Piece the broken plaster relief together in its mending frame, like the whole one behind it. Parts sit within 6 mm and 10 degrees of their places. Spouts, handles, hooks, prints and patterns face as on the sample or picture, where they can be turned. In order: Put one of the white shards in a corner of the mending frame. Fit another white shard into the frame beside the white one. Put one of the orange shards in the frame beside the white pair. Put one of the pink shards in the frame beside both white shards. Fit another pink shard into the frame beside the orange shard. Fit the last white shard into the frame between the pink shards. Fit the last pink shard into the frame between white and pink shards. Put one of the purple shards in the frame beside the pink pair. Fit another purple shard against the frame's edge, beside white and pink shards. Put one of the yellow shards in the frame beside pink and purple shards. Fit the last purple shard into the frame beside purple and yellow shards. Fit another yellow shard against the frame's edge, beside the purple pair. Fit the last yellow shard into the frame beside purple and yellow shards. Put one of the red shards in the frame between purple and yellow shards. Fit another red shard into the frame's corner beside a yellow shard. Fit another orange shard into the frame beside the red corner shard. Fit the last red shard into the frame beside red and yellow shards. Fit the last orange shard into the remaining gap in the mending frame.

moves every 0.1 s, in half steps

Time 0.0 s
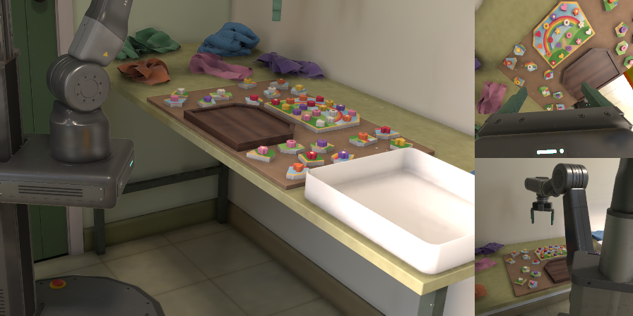C522 R526587722500600500496500400110e444520680

R497498499
B500498504
B502494513
B504488526
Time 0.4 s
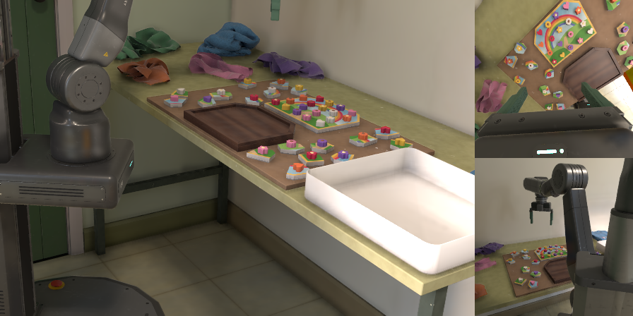C522 R524587724500600500499500400110e444520680

B506482540
B507477552
B509473561
B510470567
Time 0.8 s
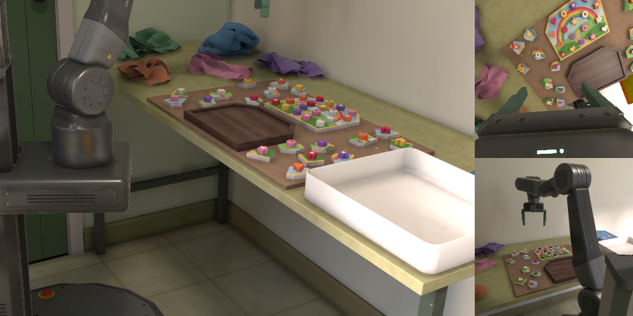C522 R514587734500600500515500401110e442520678

B511468572
B511467576
B512467576
B511468573
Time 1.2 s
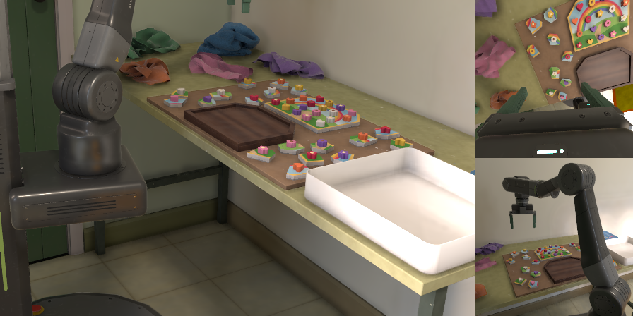C522 R498587745500600500537500407110e440520674

B510471568
B509474561
B508477551
B506482540
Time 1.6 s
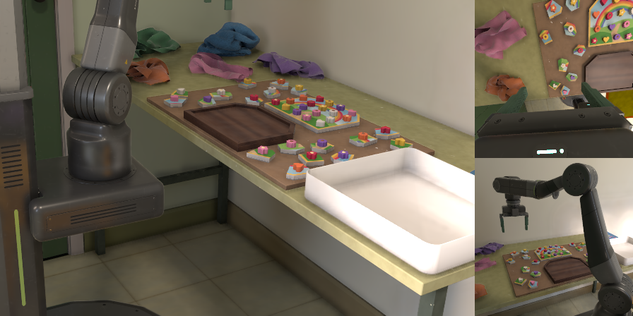C522 R485587751500600500552500415110e440520671

B503488527
B501494514
hold
hold
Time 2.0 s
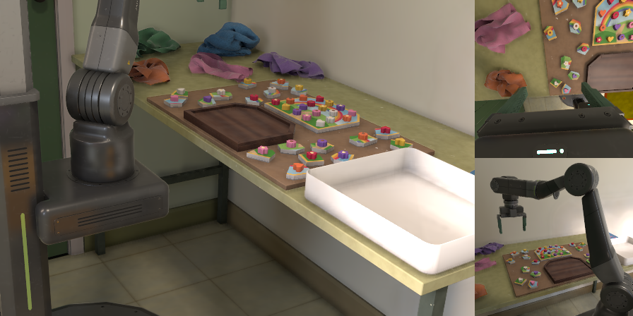C522 R481587752500600500555500417110e439520670

R497502497500500500460
R490520489500500500460
R479544481500502500460
R468568473
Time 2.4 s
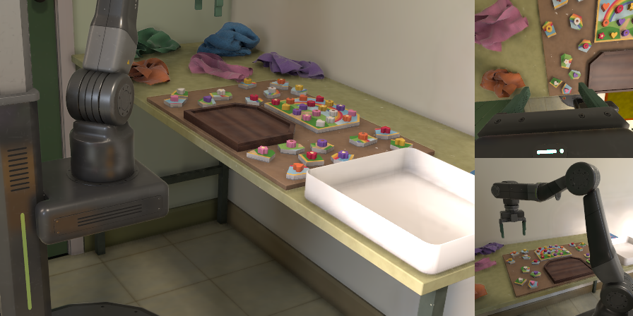C522 R478594750500600499554500416087e439519669

R460586469502502499460
R455596466502502499460
R455600464500502500465
R457600465500502500500
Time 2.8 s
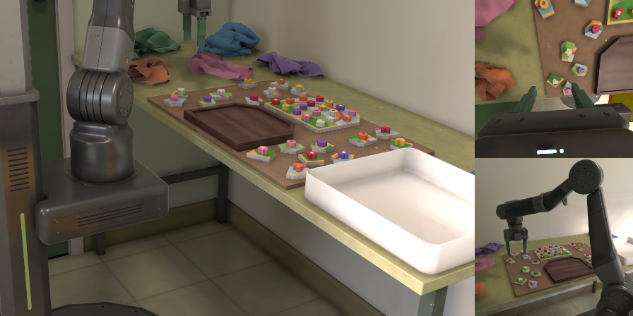C522 R469616743500600500553500415063e435518666

R460602469500502500500
R465600471500502500500
R472596478
R482578485501502502500
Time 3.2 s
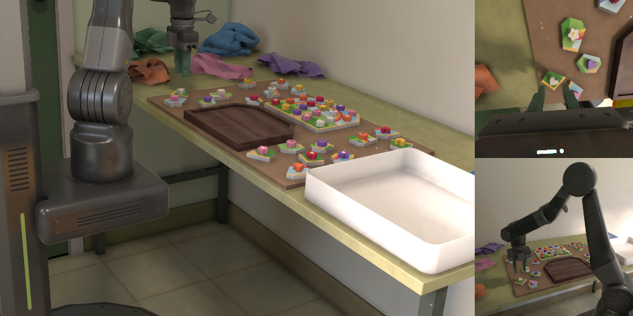C522 R462637738500600500552499415035e434519671

R493556492
R499528496
R499508498
hold
hold
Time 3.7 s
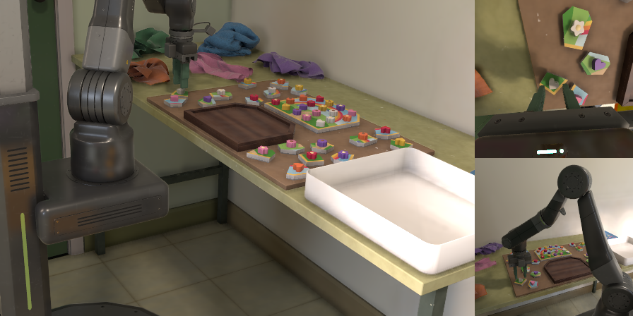C522 R462643737500600500552500414035e435521675

hold
hold
R501498496
hold
hold
R499498498
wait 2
R499510498
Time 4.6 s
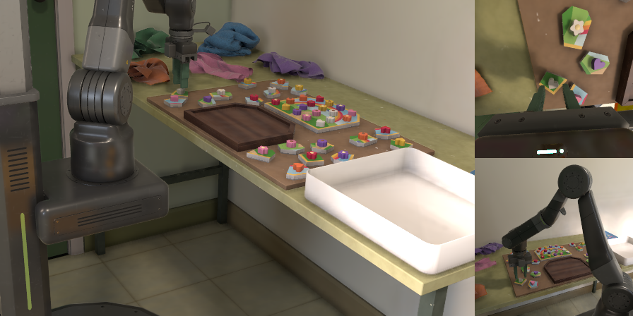C522 R462643737500600500552500414035e435521675

R500520500
R500522500
R501516497502500499477
R501510497
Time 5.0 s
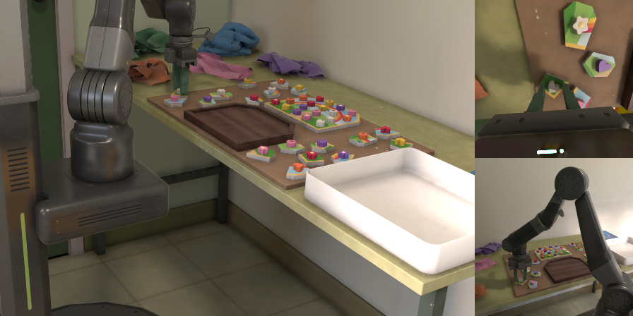C522 R462647737500600500552500414035e435523677

R499504498
hold
R499500498
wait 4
R501474497500498500500
